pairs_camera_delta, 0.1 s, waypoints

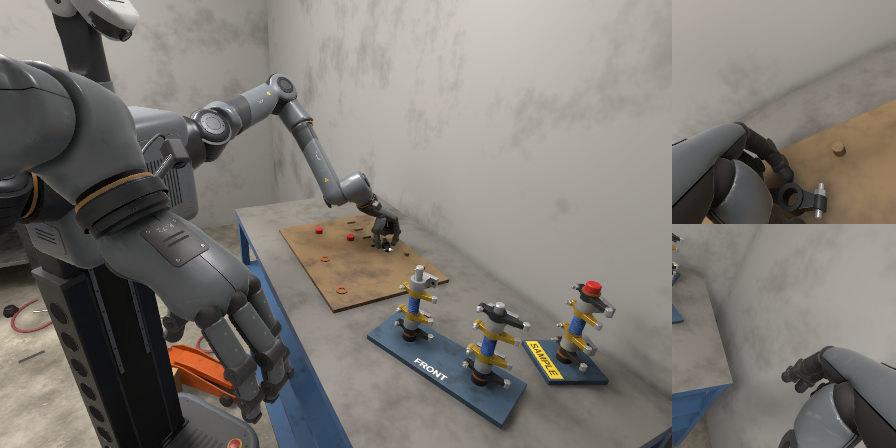R -104 116 335, -3 90 44, 90 22 -38, 96, tips 17 -13 122, 29 106 123, 6 107 125, -18 107 121. L 155 58 1158, 2 95 31, -81 20 -55, 22, tips 17 -20 123, 26 -73 125, 6 -44 75, -13 -40 67. Base. Camera 586, 3 -90 -44

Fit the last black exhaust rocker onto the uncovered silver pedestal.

R: position x=+0 y=+0 z=+0 | L: position x=+0 y=-1 z=+0 rotation rx=-0.5 ry=+0.0 rz=-0.5 grip=-1 thumb thumb_x=+0 thumb_y=-2 thumb_z=+0 index index_x=+0 index_y=+2 index_z=+0 middle middle_x=+0 middle_y=+0 middle_z=+0 ring ring_x=+0 ring_y=+0 ring_z=+0 | base forward=+0 left=+0 turn_left=+0.0
